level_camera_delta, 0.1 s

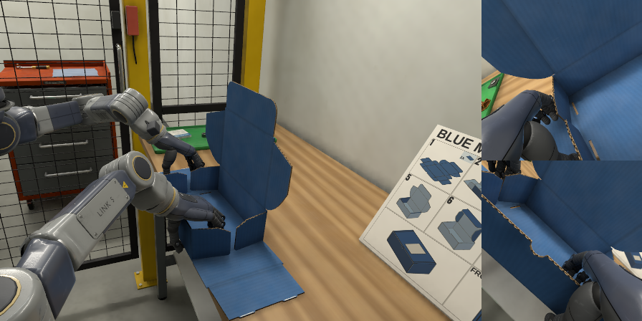R -72 460 615, 10 99 7, 80 -12 59, 66, tips 15 9 124, 21 90 125, 3 91 124, -12 81 122, -27 83 109. L -128 434 832, 9 99 -11, -88 2 -47, 62, tips 15 -8 124, 21 -85 125, 4 -85 126, -13 -85 122, -27 -87 109. Base. Camera 1321, 2 40 91, 100 -6 0

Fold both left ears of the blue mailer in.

R497513497497500505508t500493500i500502501m501501502r500512500l500512499 L518508471505501490500t500500500i500500500r500501500l500501500
